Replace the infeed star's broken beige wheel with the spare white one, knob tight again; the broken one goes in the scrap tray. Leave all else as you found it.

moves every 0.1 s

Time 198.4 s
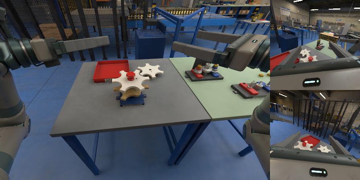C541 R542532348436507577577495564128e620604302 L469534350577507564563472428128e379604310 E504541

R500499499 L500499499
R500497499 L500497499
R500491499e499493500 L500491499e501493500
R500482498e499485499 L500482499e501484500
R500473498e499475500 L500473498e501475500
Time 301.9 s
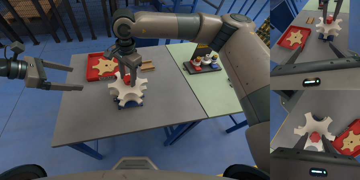C553 R492609343500600500424500565062e576548340 L434599340561568542557500418128e334555250 E500553

R501499499500424500500
R501499499500424500500
R501499499500424500500
R501499499500424500500
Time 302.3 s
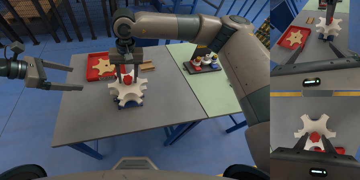C553 R491609343500600500401500487062e576550340 L434599340561568542557500418128e334555250 E500553

R501499499500424500500
R501499498500431500500
R501499498501452500500
R501500498501474500500
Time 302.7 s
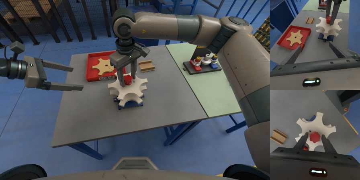C553 R491609343500600500431500427062e576551340 L434599340561568542557500418128e334555250 E500553

hold
R501499499500497500500
hold
hold
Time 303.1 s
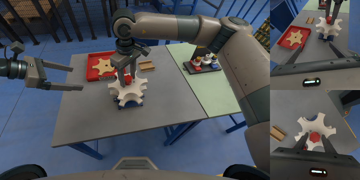C553 R491609343500600500435500424062e576551340 L434599340561568542557500418128e334555250 E500553

R501499499500500500460
R501499499500500500460
R501499499500500500460
R501499499500500500490
R501499499500501500490
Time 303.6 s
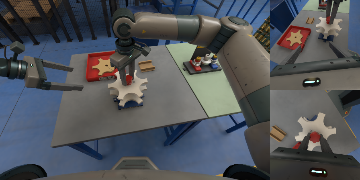C553 R492609343500600500435500424042e576551340 L434599340561568542557500418128e334555250 E500553

R501499499500517500490
R501499499500539500500
R501499499500559500500e499495500
R501499499500570500500
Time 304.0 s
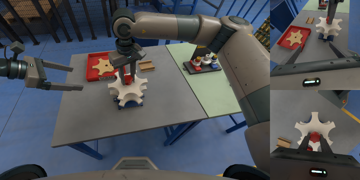C553 R491609343500600500410500456042e576550340 L434599340561568542557500418128e334555250 E500553

R501500499500574500500
R501500499500576500500
R501500499500576500500
R502500499500576500500
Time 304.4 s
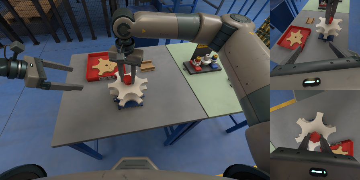C553 R491609343500600500407500536042e576549340 L434599340561568542557500418128e334555250 E500553

R502500499500576500500
R502500499500576500500
R502500499500576500500
R502500499500576500500e499496500
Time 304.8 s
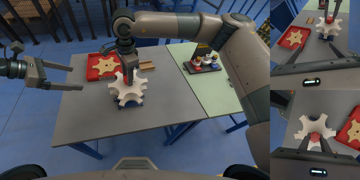C553 R492609343500600500464500593042e577548340 L434599340561568542557500418128e334555250 E500553

R502500499500576500500
R502500499500576500500
R502500499500576500500
R502500499500576500500
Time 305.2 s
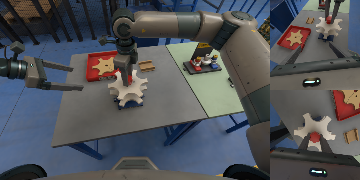C553 R491610343500600500544500590042e577547340 L434599340561568542557500418128e334555250 E500553

R502500499500576500500e500493499
R502500498500577500500 Le500503502
R502500498500577500500e500495500
R502500498500576500500 Le500498501
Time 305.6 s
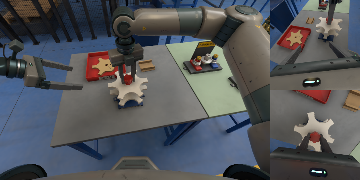C553 R492609343500600500596500527042e577544340 L434598340561568542557500418128e335555250 E500553

R502500498500576500500
R502500498500576500500
R501500498500576500500e498494500
R501500498500576500500 Le501502502
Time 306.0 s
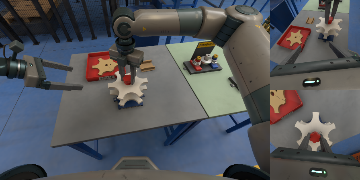C553 R492609343500600500585500447042e577543340 L434599340561568542557500418128e334555250 E500553

R501500498500576500500
R501500498500564500500
R501499498500542500500
hold
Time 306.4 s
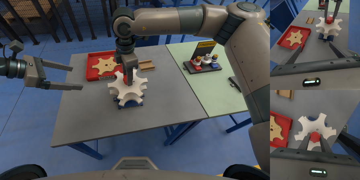C553 R492609343500600500537500407042e577541340 L434598340561568542557500418128e334555250 E500553

hold
hold
hold
R501499499500500500520
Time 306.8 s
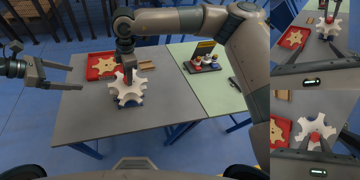C553 R492609343500600500533500406042e577541339 L434598340561568542557500418128e334555250 E500553

hold
hold
hold
R501500499500496500500
R501500499500477500500
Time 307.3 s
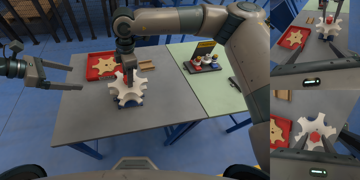C553 R492609343500600500534500406062e577541340 L434598340561568542557500418128e334555250 E500553

R501499499500454500500
R501499499500436500500
R501499499500427500500
R501499499500425500500e500502500
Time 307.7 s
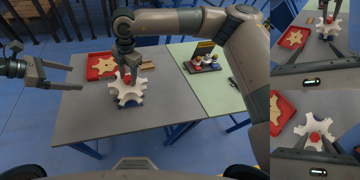C553 R492609343500600500579500439062e577543340 L434598340561568542557500418128e334555250 E500553

R501499499501424500500
R501499499501424500500
R501499498500423500500
R501499499500423500500
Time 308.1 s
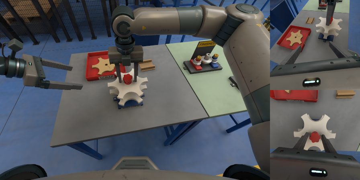C553 R492608343500600500598500518062e577542340 L434597340561568542557500418128e334555250 E500553

R501499499500423500500
R501499499500424500500
R501499499500424500500
R501499499500424500500
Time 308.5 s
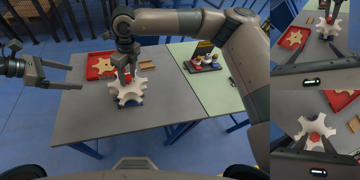C553 R492608343500600500552500585062e576545340 L434597340561568542557500418128e334555250 E500553

R501499499500423500500
R501499499500423500500
R501499499500423500500e500501500
R501499499500423500500 Le501498502
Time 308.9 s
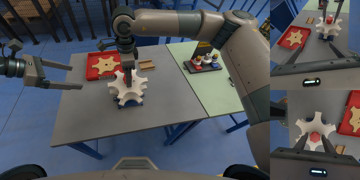C553 R492608343500600500472500596062e577546340 L434597340561568542557500418128e334555250 E500553

R501499499500424500500
R501499499500424500500
R501500498500427500500
R501500499500447500500
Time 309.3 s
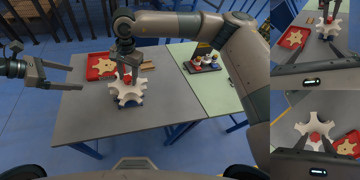C553 R492609343500600500410500544062e577547340 L434598340561568542557500418128e334555250 E500553

R501499499500469500500
hold
hold
hold
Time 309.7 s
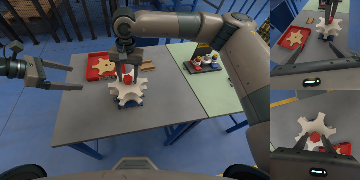C553 R492609343500600500402500518062e577548340 L434598340561568542557500418128e334555250 E500553

hold
hold
R501499499500500500460
R501499499500500500460
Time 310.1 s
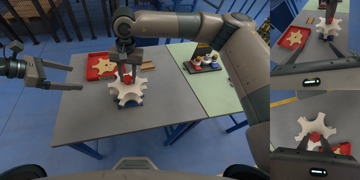C553 R491609343500600500402500518042e577548340 L434598340561568542557500418128e334555250 E500553

R501499499500500500460
R502500499500500500490
R501500499500512500490
R501500499500534500490
R501500499500555500500
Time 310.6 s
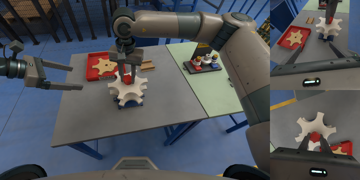C553 R492609343500600500404500529042e577548340 L434598340561568542557500418128e334555250 E500553

R501500499500568500500
R501500499500572500500
R502500499500574500500
R502500499500574500500
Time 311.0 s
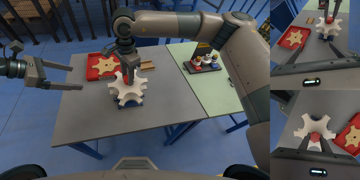C553 R491609343500600500450500587042e577547340 L434598340561568542557500418128e334555250 E500553

R502500499500575500500
R502500499500575500500
R501500499500575500500
R501500499500575500500
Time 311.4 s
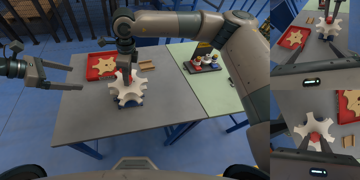C553 R492609343500600500529500596042e577546340 L434598340561568542557500418128e334555250 E500553

R501500499500575500500
R501500499500575500500
R501500499500575500500e498495500
R501500499500575500500
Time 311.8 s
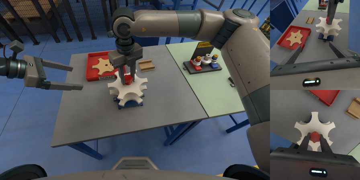C553 R491609343500600500590500544042e577545340 L434598340561568542557500418128e334555250 E500553

R501500499500575500500
R501500499500570500500
R501500499500562500500
R501500499500552500500
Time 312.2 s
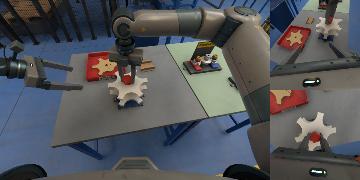C553 R491609343500600500595500469042e577544340 L434598340561568542557500418128e334555250 E500553

R501500499500542500500
R501500499500534500500
R501500499500527500500
R501500499500522500500
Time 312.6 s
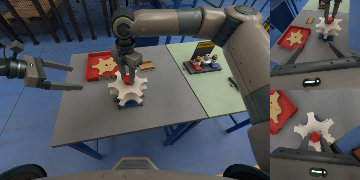C553 R491609343500600500575500434042e577543340 L434598340561568542557500418128e334555250 E500553

R501500499500518500500
R501500499500516500500
R502500499500515500500
hold
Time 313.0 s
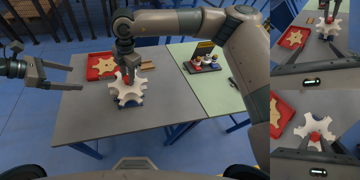C553 R491609343500600500567500426043e577543340 L434598340561568542557500418128e334555250 E500553

hold
hold
hold
R502500499500506500531
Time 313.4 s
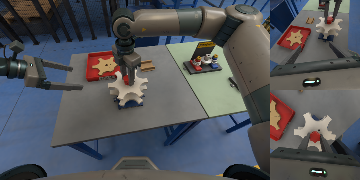C553 R491609343500600500565500424043e577543340 L434598340561568542557500418128e334555250 E500553

hold
hold
hold
R501496500
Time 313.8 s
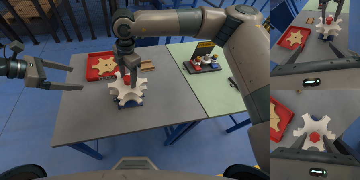C553 R492610343500600500561500421074e577543340 L434598340561568542557500418128e334555250 E500553

R501486499e499489499
R501475499
R504469498500495500500
R508470498500489500500
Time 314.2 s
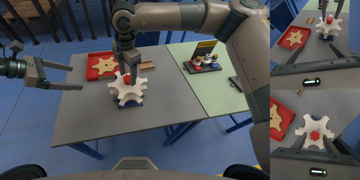C553 R492604343500600500561500421074e577538339 L434598340561568542557500418128e334555250 E500553

R517476497501478500500
R526482496501468499500
R532488496502460499500
R535492496503455498500
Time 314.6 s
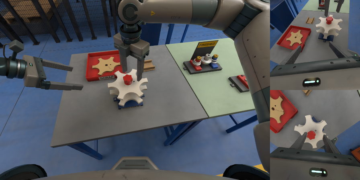C553 R498597342500600501582500442074e583535338 L434598340561568542557500418128e334555250 E500553

R534495496504452498500
R533496496505451498500
R533498497507451499500
R532498497508452499500
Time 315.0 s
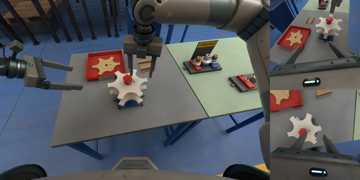C553 R508596342500600507600500491074e593536335 L434598340561568542557500418128e334555250 E500553

R532499497510452501500
R532499497511452502500
R532500497513453505500e557515474
R532499497514454508500e565519466
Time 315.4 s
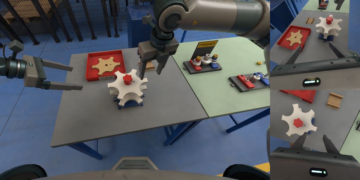C553 R518596341492598517590500543074e608540329 L434598340561568542557500418128e334555250 E500553

R533500496515456511500e575524455
R535500495515458514500
R537501494516462518500
R540501493516466522500
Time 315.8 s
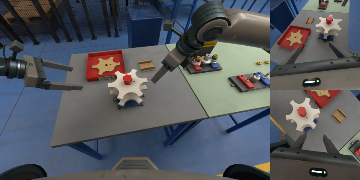C553 R528596340468592523561501579074e633548313 L434598340561568542557500418128e334555250 E500553

R544502492515472525500
R547502492514479526500
R544502494512487523500
R537503496509493518500
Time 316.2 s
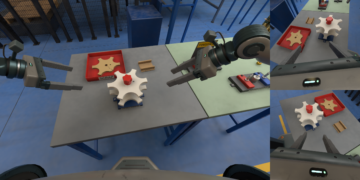C553 R542597338439576524538501593074e656559281 L433598340561568542557500418128e333555250 E500553

R524502498506497511500
hold
hold
hold
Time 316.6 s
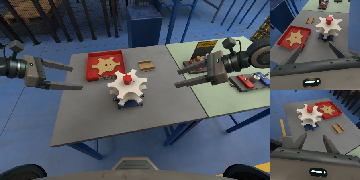C553 R548598338432568526535500594074e661559269 L434598340560568542557500418128e334555251 E500553

hold
hold
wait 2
R499499499
hold
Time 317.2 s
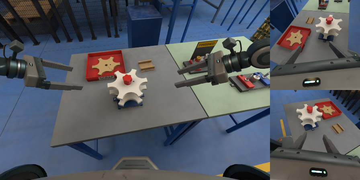C553 R548598338432568526535500594074e661559269 L434598340560568542557500418128e334555251 E500553

hold
hold
hold
hold
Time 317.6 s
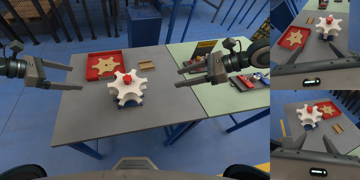C553 R548598338432568526535500594074e661559269 L434598340560568542557500418128e334555251 E500553

hold
hold
hold
hold
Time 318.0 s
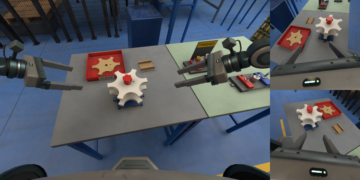C553 R548598338432568526535500594074e661559269 L434598340560568542557500418128e334555251 E500553

done
